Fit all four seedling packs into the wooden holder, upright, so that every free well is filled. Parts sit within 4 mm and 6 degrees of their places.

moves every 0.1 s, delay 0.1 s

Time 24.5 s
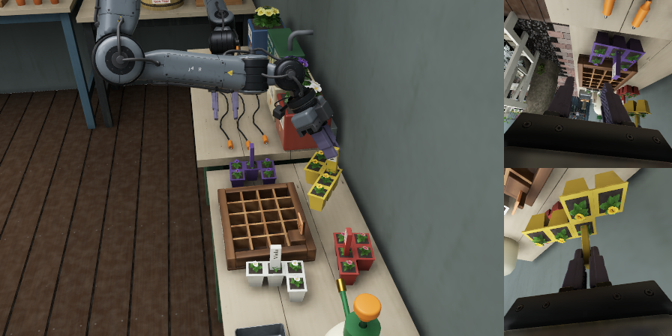C538 R548665476552580471550500587011e434602470 L483677537505574433600500507044e460607657

R475500477500518501500e495494491
R474500478500519500500e497494490
R475499477499519500500
R474500478500518500500
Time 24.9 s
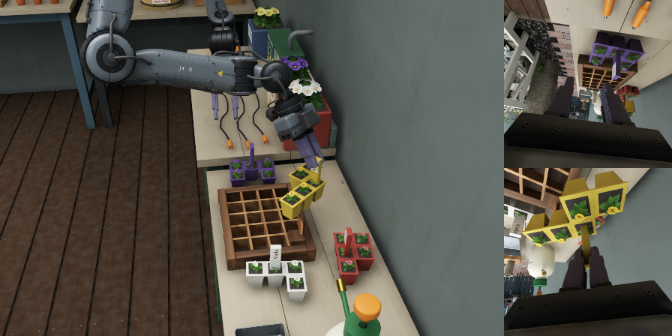C538 R537665465541581458572499569011e430599467 L483677537505574433600500507044e460607657

R475500479500518500500
R475500479499519500500
R478500481499519500500
R481505484500518501500
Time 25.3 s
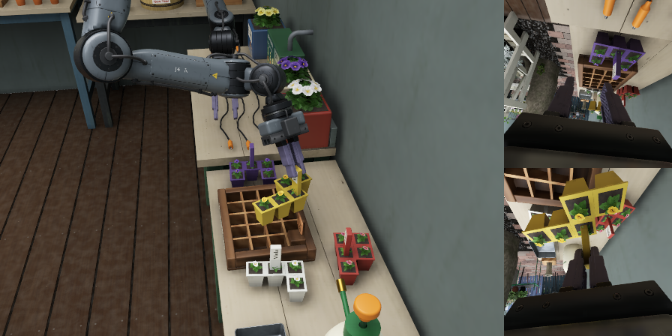C538 R525665456528580448589499546011e430597464 L483677537505574433600500507044e460607657

R484511487500518501500
R488520491500516500500
R492526494500512500500
R495523497500507500500
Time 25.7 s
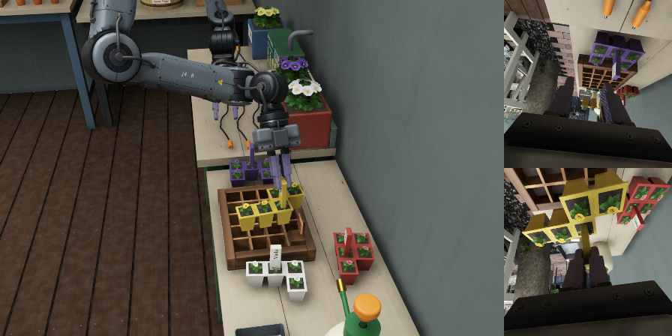C538 R518670450513581442598500521011e434599466 L483677537505574433600500507044e460607657

R498514499500503500500
R500506499
hold
R500500500
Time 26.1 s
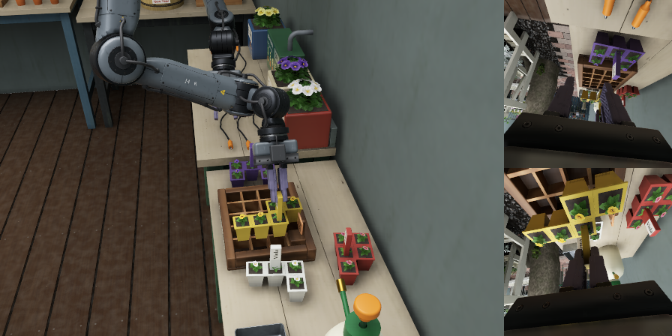C538 R516677449509581442599500514011e434602471 L483677537505574433600500507044e460607657

hold
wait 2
R501500500501500500500
R501501500
R500503501501500501500
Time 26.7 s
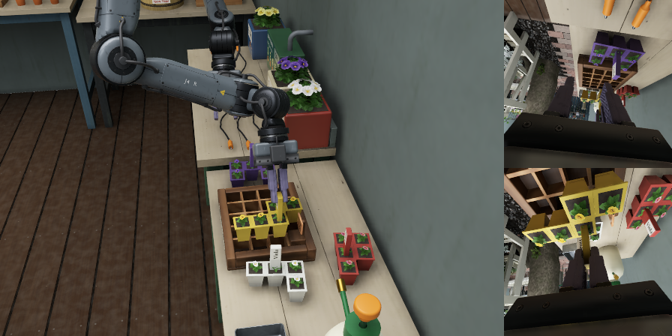C538 R517677449509581442599499514011e434603472 L483677537505574433600500507044e460607657

R500507501
R501511500501500500500
R500515500
R499517500
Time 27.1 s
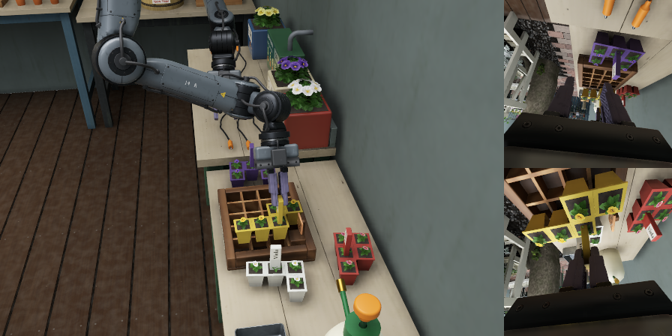C538 R517681449508582443599500514011e434604475 L483677537505574433600500507044e460607657

R500518500e504503508
R501518500e505503507
R500516500
R500513501
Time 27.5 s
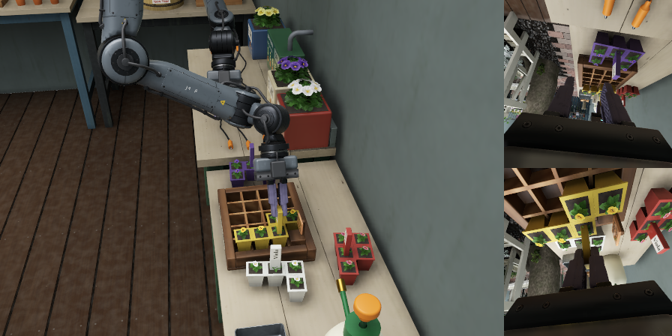C538 R517689449508582443599500514011e435605479 L483677537505574433600500507044e460607657

R500508500
R500505500
hold
hold
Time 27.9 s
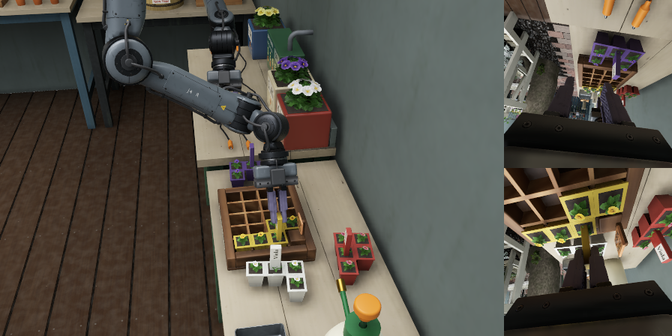C538 R517693449508582443599500514012e436606482 L483677537505574433600500507044e460607657

hold
R500501501500500500515
hold
hold
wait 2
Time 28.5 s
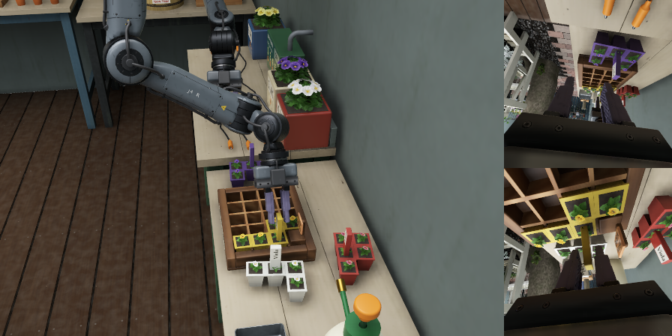C538 R517693450508582443599500514027e437607482 L483677537505574433600500507044e460607657

hold
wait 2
R500494499
R500487499
R500479500
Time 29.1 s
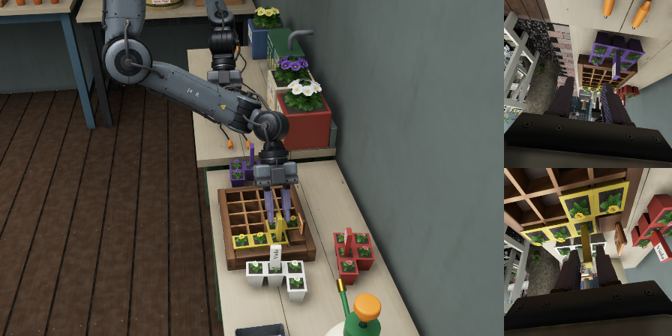C538 R517691449508582443599500514026e436606481 L483677537505574433600500507044e460607657

R500474501500499500500
R499479499500496500500
R499487497500491500504
R499494495500486500500
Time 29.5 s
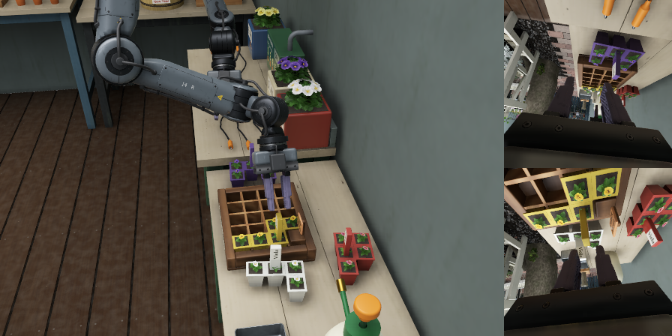C538 R517682449511582444598500519026e433604476 L483677537505574433600500507044e460607657

R498498493500483500507
R496499491500482500500e474489491
R494499490500481500510
R493498488500481500500
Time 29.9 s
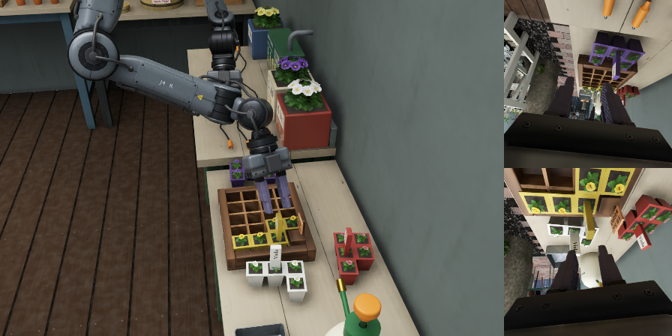C538 R515681446525582448590500544037e422600473 L483677537505574433600500507044e460607657

R492498488500481500503
R492498487500481500500
R492498486500481499503
R492499487500481499500
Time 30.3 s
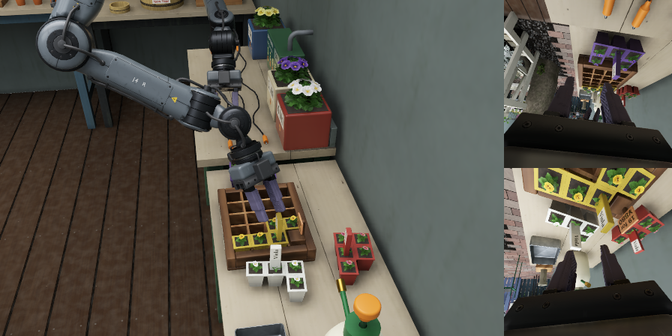C538 R512680440539582458573500568043e412594468 L483677537505574433600500507044e460607657

R492499488500481500500
R492498487500482500500e494477476
R491498487500482500500
R491498487500481500500
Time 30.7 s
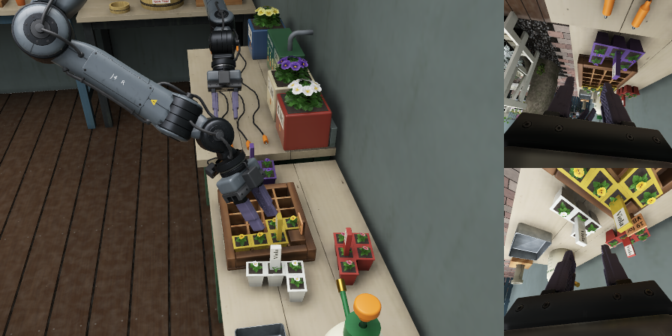C538 R508679435550581470551500586042e407584459 L483677537505574433600500507044e460607657

R491499489501481500500
R492499490500481500500
R493499491500481500500
R495500493500482500500
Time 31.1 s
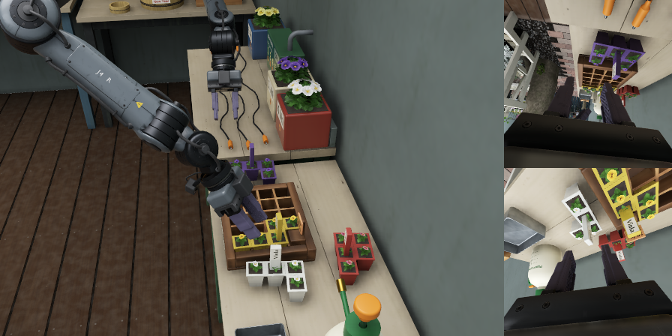C538 R504679430556581486524500597042e407575450 L483677537505574433600500507044e460607657

R497501495500483500500
R501504498500486500500
R504507499500491500500
R503505500500496500500
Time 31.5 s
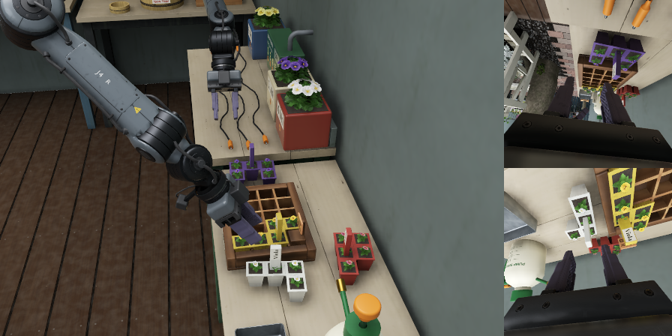C538 R504680428558581500501500600042e411570444 L483677537505574433600500507044e460607657

hold
hold
hold
R502502500
R504505499
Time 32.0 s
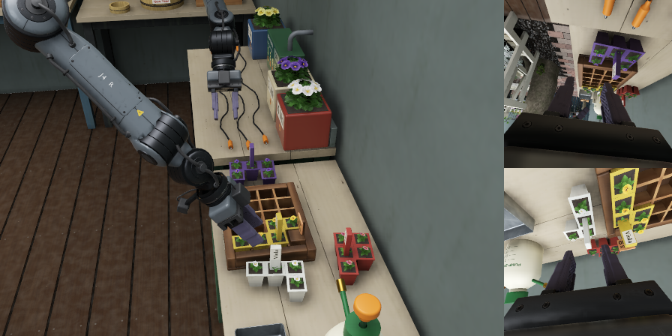C538 R504681428558581501499500600042e413571444 L483677537505574433600500507044e460607657

R507510500
R510514500500500500481
R513518500
R515521500
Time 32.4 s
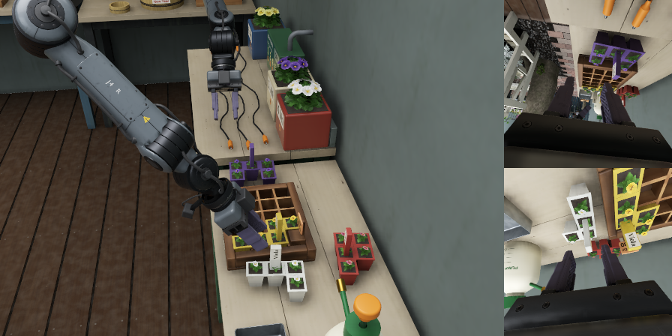C538 R507685428558581501498500600042e416575445 L483677537505574433600500507044e460607657

R514520501
R511516501
R507511500
R505506499
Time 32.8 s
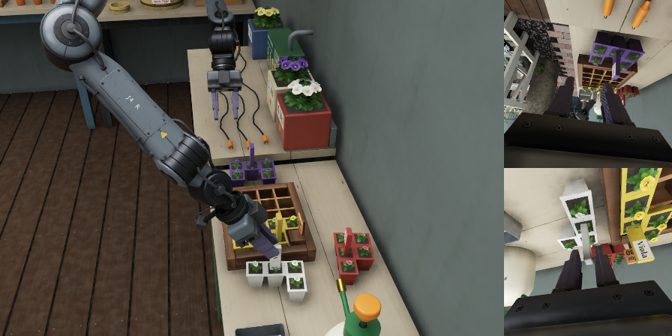C538 R513693428558581501498500600023e424583449 L483677537505574433600500507044e460607657

R502503499
hold
hold
R500500501500500500487
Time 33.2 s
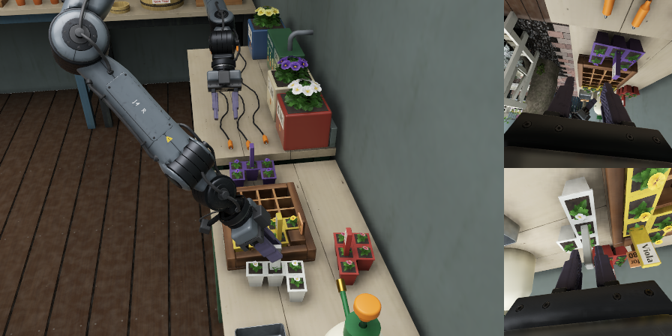C538 R515695428558581501499500600023e426584449 L483677537505574433600500507044e460607657

hold
R500500500
hold
hold
hold
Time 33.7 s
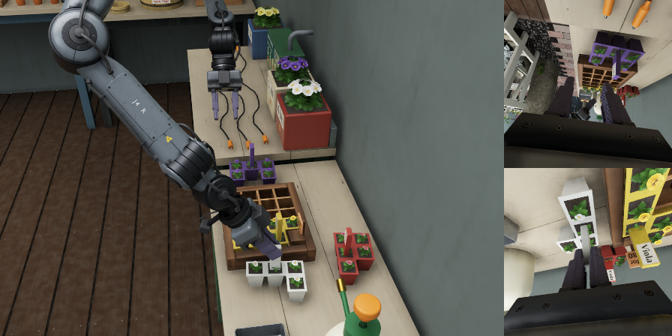C538 R515695428558581501498500600012e426584449 L483677537505574433600500507044e460607657

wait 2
R500496500
R500491500
R500484499
R500477499
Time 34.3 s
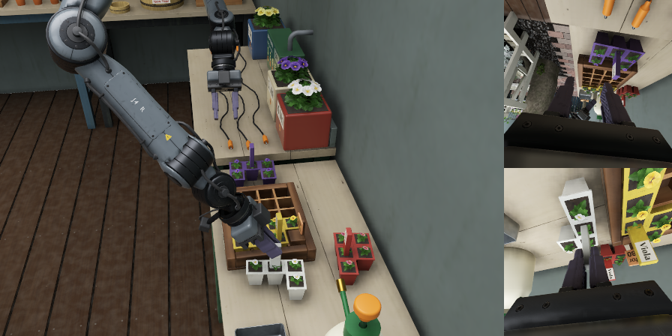C538 R514694428558582501499500600011e425583449 L483677537505574433600500507044e460607657

R500474499
R500475500
R500482500
R501489500
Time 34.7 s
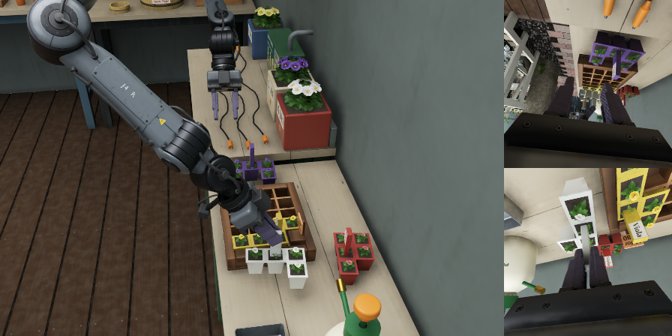C538 R514683428558582501499500600011e420576445 L483677537505574433600500507044e460607657

R501495501
hold
hold
R500494501500503500500
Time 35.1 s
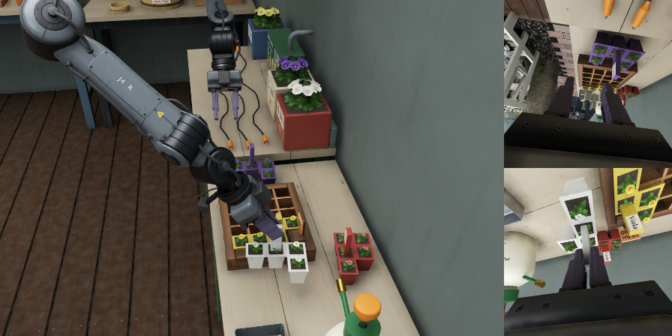C538 R515680428558582501499500600011e419574444 L483677537505574433600500507044e460607657

R501487503500506500500e492493498
R501476507500511500500e486489498
R503467511500516500500
R504465517500518500500
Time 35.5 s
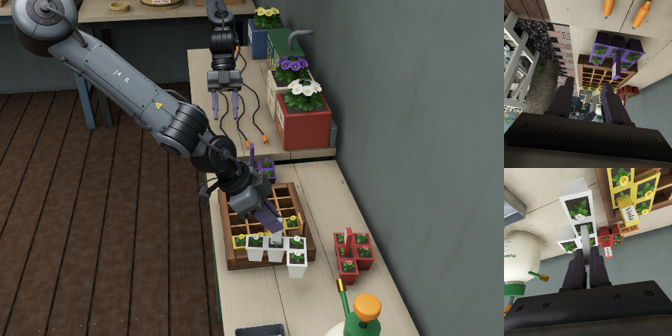C538 R515674430557582495508500600011e415572443 L483677537505574433600500507044e460607657

R505469522500518500500
R505479526500519499500
R505489529500519499500
R505496531500518500500e501524520
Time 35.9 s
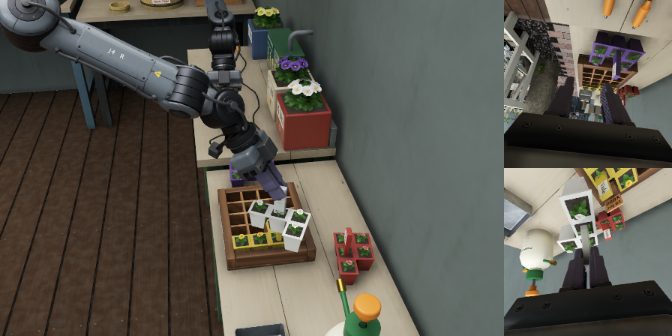C538 R517661440553582477540500592011e408576450 L483677537505574433600500507044e460607657

R507498530500518499500e506525520
R507500531500518499500e511526519
R505501532500518500500e519523512
R505500532500518500500e530518502
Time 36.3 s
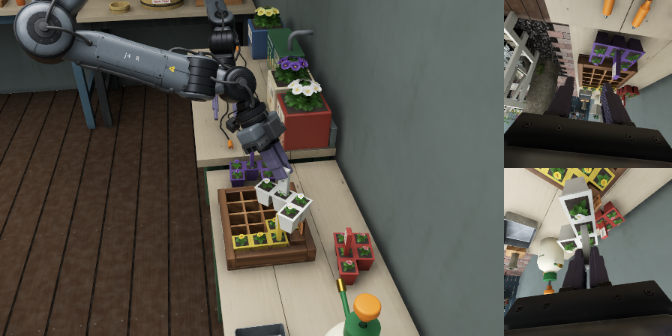C538 R520660454545581463564500577011e413586457 L483677537505574433600500507044e460607657

R505499530500517500500e543513494
R504499525500515500500e548509492
R503500520500513500500e550506492
R502501519500511500500e554501490
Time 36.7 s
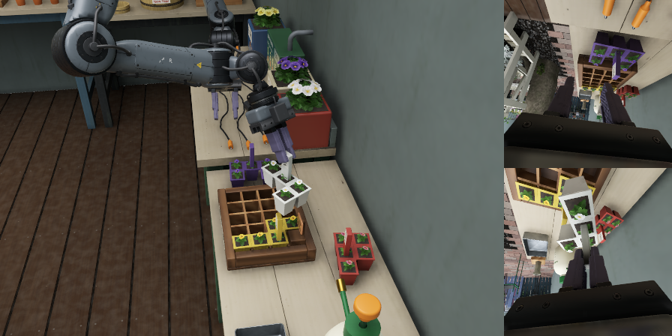C538 R522660467534582454581500559011e433591454 L483677537505574433600500507044e460607657

R502501519500511500500
R502501516500511500500
R502501514499511500500e555486491
R501503513499512500500e542489498
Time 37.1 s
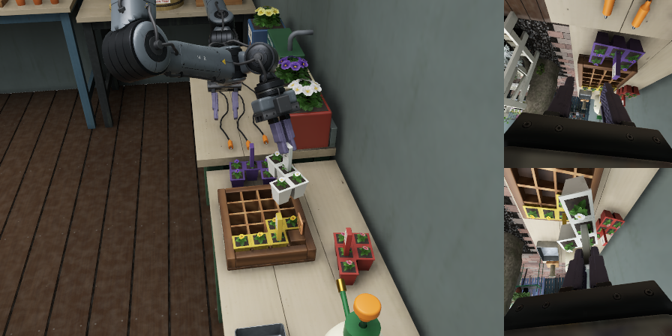C538 R522661474527582450588500547011e453589451 L483677537505574433600500507044e460607657

R501511515499515500500e527503511
R501522518500517500500e515517524
R501530515500515500500e504526532
R500532510500512500500e496527534
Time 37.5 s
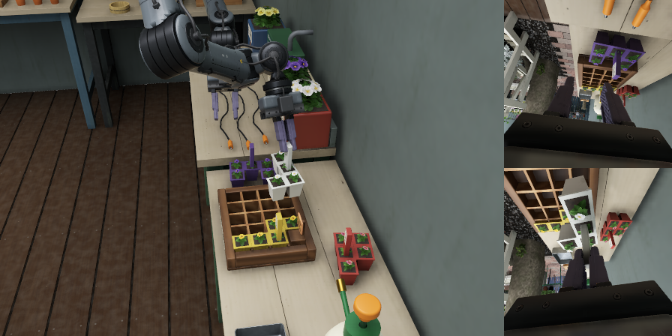C538 R523666481515581444596500527011e466589455 L483677537505574433600500507044e460607657

R499525505500507500500e492520526
R499514502500503500500e493512514
R500506499e496505506
R500501499500500500497
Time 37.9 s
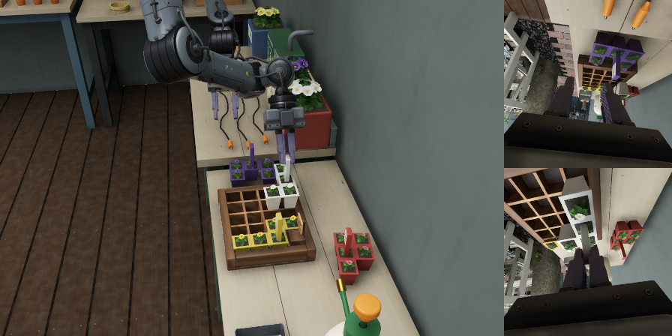C538 R523677484508581442599500514011e464598467 L483677537505574433600500507044e460607657

hold
hold
hold
hold
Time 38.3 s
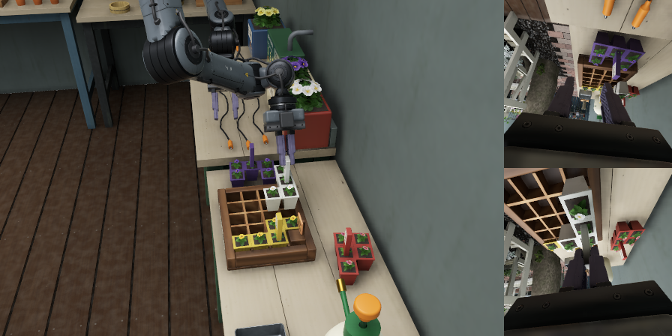C538 R523677484508581442599500514011e463598467 L483677537505574433600500507044e460607657

hold
hold
R500502500
R500504501499500500500
R500508501498500500500
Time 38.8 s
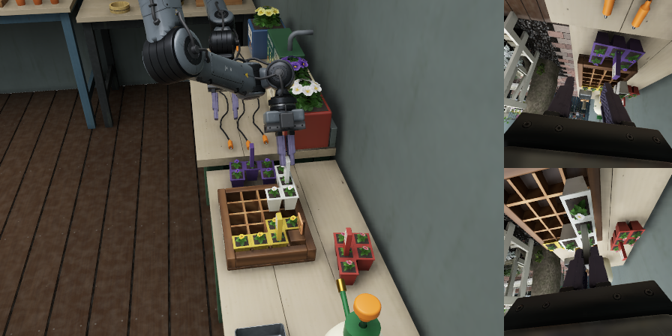C538 R523678484508581442599500514010e463599467 L483677537505574433600500507044e460607657

R501511500498500499500
R500515500
R499518501
R499518500
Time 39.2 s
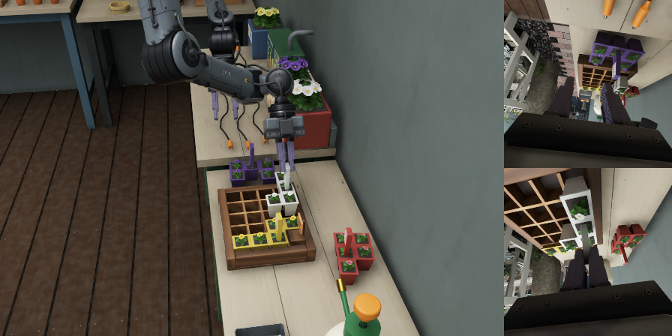C538 R523684484508580441599500514010e462601472 L483677537505574433600500507044e460607657

R500517500
R500516500
R500513500
R500508500
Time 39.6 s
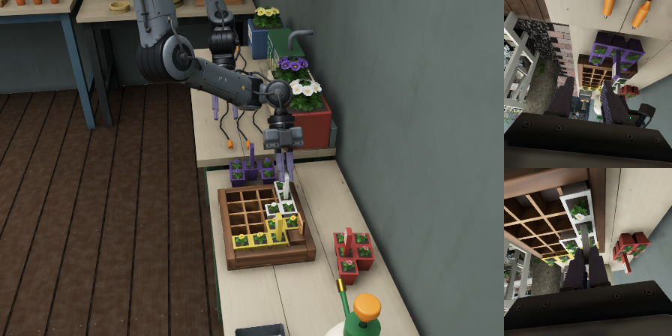C538 R523691484508580441599500514010e457605479 L483677537505574433600500507044e460607657

R500505500
hold
R500501500
hold
hold
R500501500500500500516
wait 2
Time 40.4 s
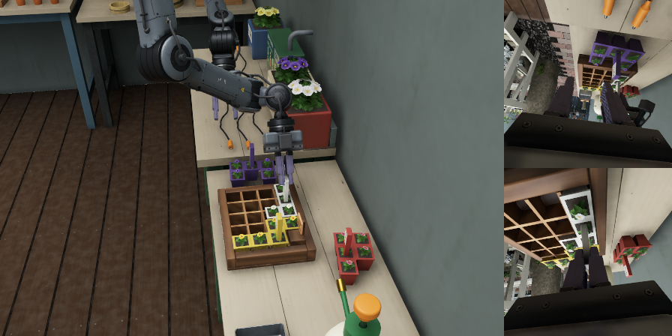C538 R523693484508580441599500514010e456606481 L483677537505574433600500507044e460607657

hold
hold
hold
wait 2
R500495500
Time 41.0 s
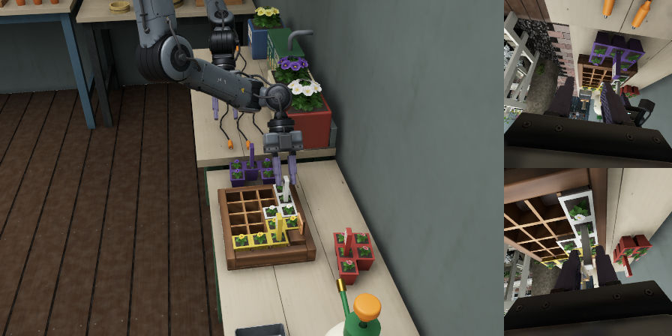C538 R523693484508580441599500514026e456606482 L483677537505574433600500507044e460607657

R500488500
R501479499
R501474498
R505478495
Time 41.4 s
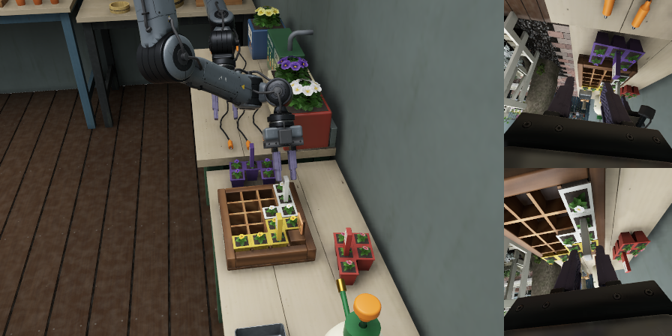C538 R523688484509580441599500514026e458604477 L483677537505574433600500507044e460607657

R510486490499501500505
R518493483499503500500
R526497475499504500508
R532498470499505500500
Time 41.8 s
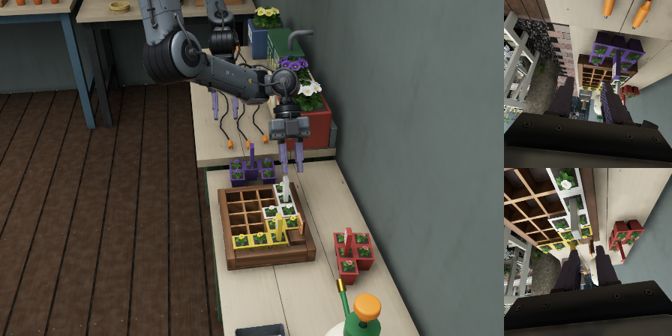C538 R529681478507580440599500511027e462602474 L483677537505574433600500507044e460607657

R535498467498505500503
R537497465498505500500
R536498465498505500504
R532499468499504499500
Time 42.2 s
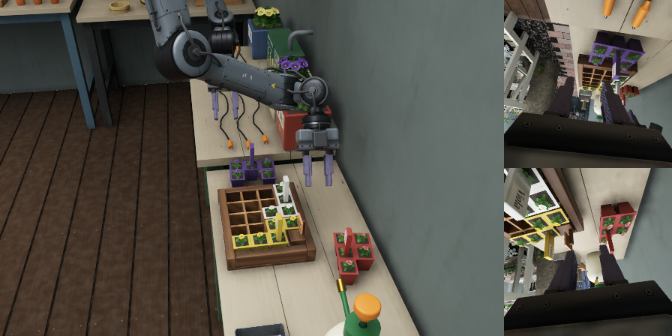C538 R542680465502578438600500504037e467603479 L483677537505574433600500507044e460607657

R527500473499503499503
R519503479499502500500
R512505485499502500500
R505504492
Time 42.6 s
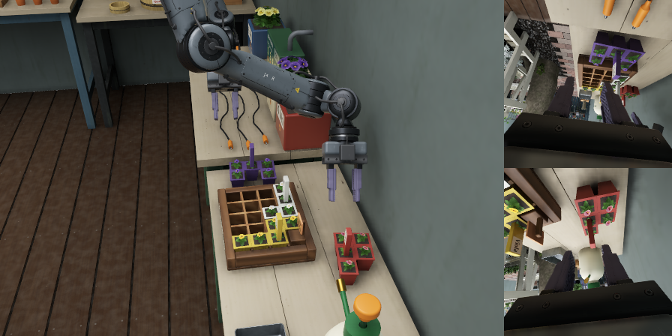C538 R554681452499577436600500499044e477602485 L483677537505574433600500507044e460607657

hold
hold
R500502498
R500505495
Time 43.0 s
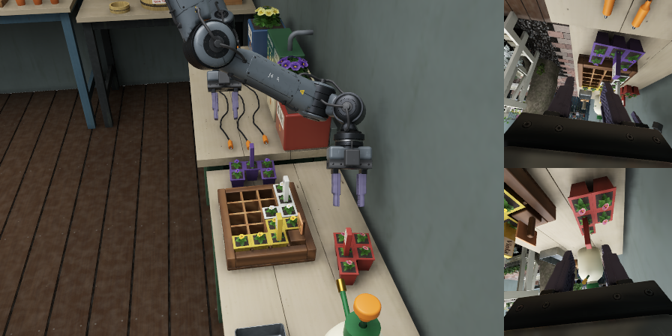C538 R555682450498577436600500498044e479601486 L483677537505574433600500507044e460607657

R500509492
R500513489500499500480
R500517485
R500519484
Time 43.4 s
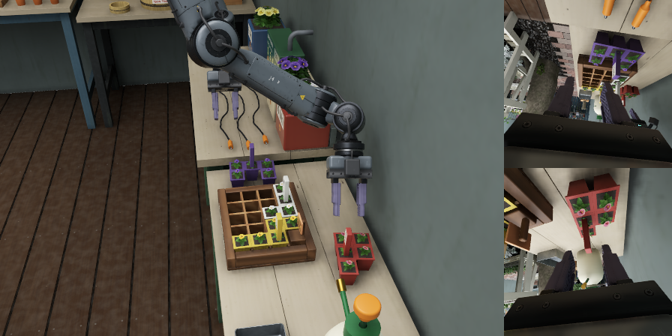C538 R555688445499577436600500498044e482600488 L483677537505574433600500507044e460607657

R501518485
R500515488
R500510492501500499500
R500506495
